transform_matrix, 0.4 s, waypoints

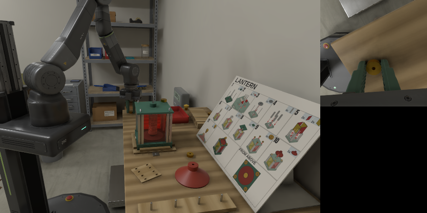R 287 331 14, 0 0 -100, 100 7 0, 24. Base. Camera 688 -660 406, -22 92 -32, 97 24 3
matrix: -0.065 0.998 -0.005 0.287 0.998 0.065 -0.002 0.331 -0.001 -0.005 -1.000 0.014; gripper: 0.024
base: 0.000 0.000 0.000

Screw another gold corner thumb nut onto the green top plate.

matrix: -0.184 0.983 -0.002 0.295 0.983 0.184 0.001 0.312 0.001 -0.002 -1.000 0.054; gripper: 0.015
